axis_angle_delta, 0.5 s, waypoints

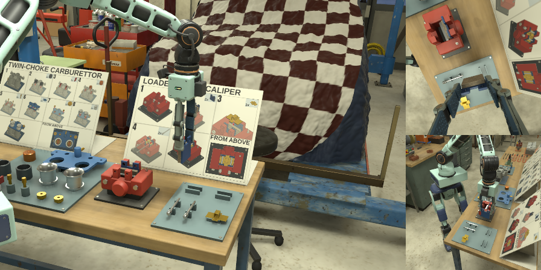R 579 -2 178, 0 0 -100, 88 48 0, 55. Base. Camera -87 -872 627, 60 71 -37, 78 -63 4

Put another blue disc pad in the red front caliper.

position: -7.2 5.9 0.0; rotation: -0.01 0.00 -1.00 54.3; gripper: 4.6
